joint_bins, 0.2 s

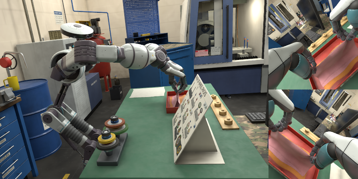R joints -31 124 54 100 76 -47 48, 826 -334 123, 1 1 -100, 100 5 1, 0, tips 22 51 150, 30 69 153, 6 68 152. L joints 120 16 -87 86 58 -71 57, 843 -146 122, 1 0 -100, -96 29 -1, 0, tips 22 -52 150, 30 -71 153, 6 -70 152. Torso joints 387. Base. Camera 668 -1687 546, -9 96 -28, 99 6 -11

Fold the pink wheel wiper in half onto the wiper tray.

131 124 127 135 126 125 130 0 128 128 128 128 128 128 128 128 128 131 130 126 134 129 126 133 0 128 128 128 128 128 128 128 128 128 129 128 128 128
